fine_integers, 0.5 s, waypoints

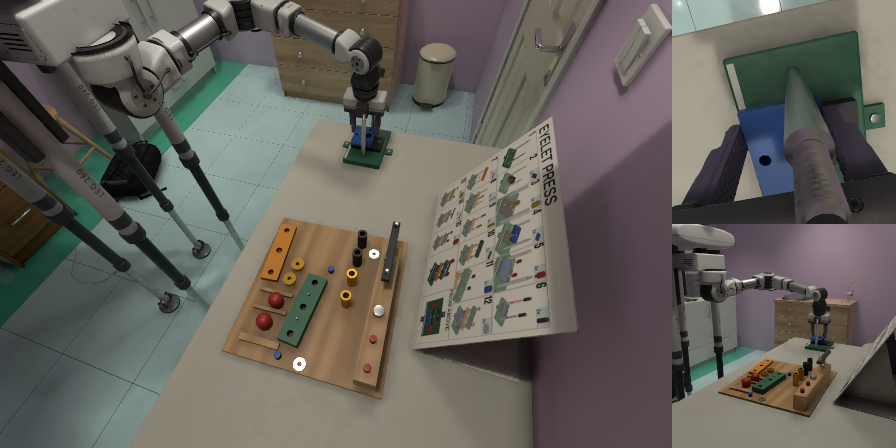R 711 272 55, 1 10 -99, 100 -3 1, 59. Base. Camera 852 -489 639, -19 56 -81, 97 26 -5
71108,27207,5491,-22083,-21423,-1217,5947,0,0,0

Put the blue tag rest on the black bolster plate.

71133,27240,4336,-22101,-21436,-1209,4828,4,1,0
